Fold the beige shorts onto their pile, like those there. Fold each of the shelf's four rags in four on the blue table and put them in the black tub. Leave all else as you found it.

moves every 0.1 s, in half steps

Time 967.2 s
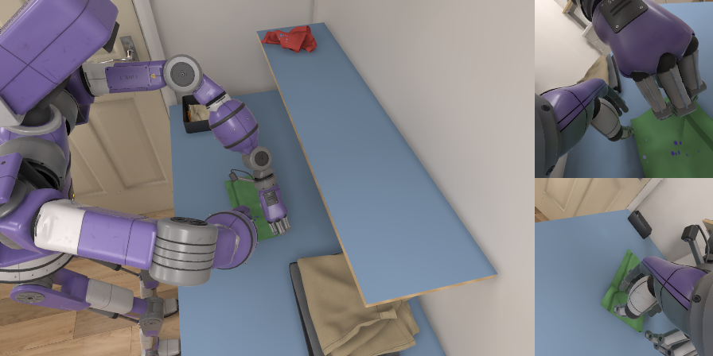C550 R478723387518598511472495596029t515525624i521569625m504569625r487570622e467619315 L502723392517599504470501596030t515476624i521431626m504431625r487430622e446622441

hold
R500504500 L500504500
R500508500 L500510500e496514509
R500514502 L500514500
R500518502 L500516502
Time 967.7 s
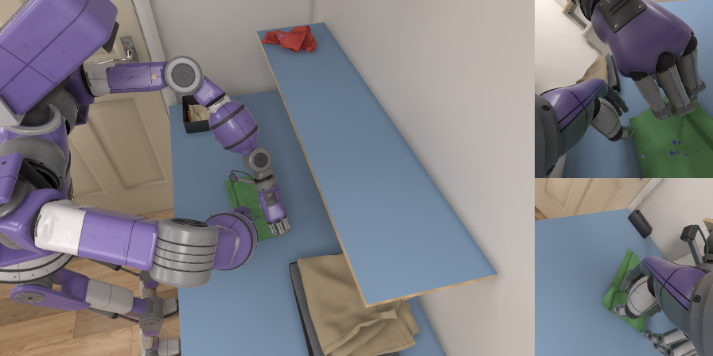C550 R478725387518598511472495596029t515525624i521569625m504569625r487570622e467621315 L502724392517598504470502595030t515476624i521431626m504431625r487430622e445625442

R500520502 L498520500
R500522502 L498522500
R498520502 L498522500
R500518500 L500518502e497524506
R500516500 L498514500
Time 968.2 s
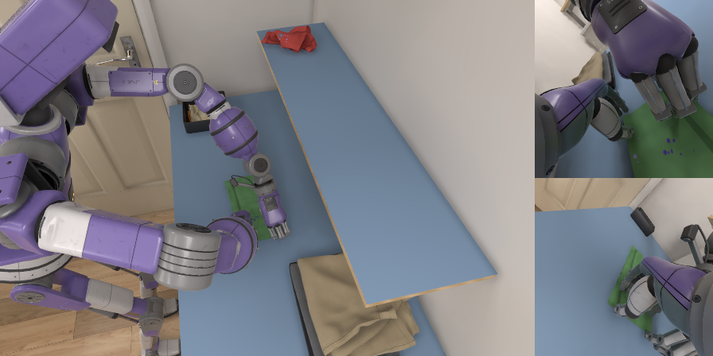C550 R478730387518598511472495596029t515525624i521569625m504569625r487570622e467626316 L501730392517599504470502596030t515476624i521431626m504431625r487430622e445631442

R500510502 L500510502
R500508500
hold
hold
R500508500500500500500 Lt501490500i500506500m500505500r500502500
Li500508500
